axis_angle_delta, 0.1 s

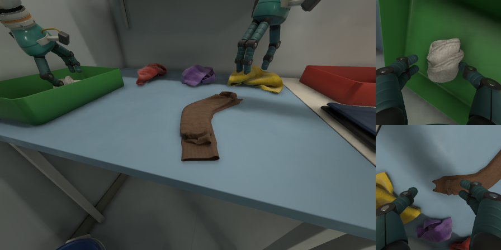R 465 -327 111, -1 4 -100, -23 97 4, 81, tips 0 -50 145, 12 49 147, -12 48 147. L 737 200 62, 37 -9 -93, -90 24 -38, 78, tips 0 48 145, 12 -46 147, -12 -47 147. Base. Head -20 35. Camera 182 -30 176, 77 -28 -58, -34 -94 0

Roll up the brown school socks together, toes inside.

right position: 0.0 0.0 0.0; gripper: 8.2; thumb: 0.0 0.0 0.0; index: 0.0 0.0 0.0; middle: 0.0 0.1 0.0
left position: -0.4 0.2 1.4; rotation: 0.32 0.95 -0.01 0.5; gripper: 7.8; thumb: 0.0 0.0 0.0; index: 0.0 -0.1 0.0; middle: 0.0 0.0 0.0
base: 0.0 0.0 0.0
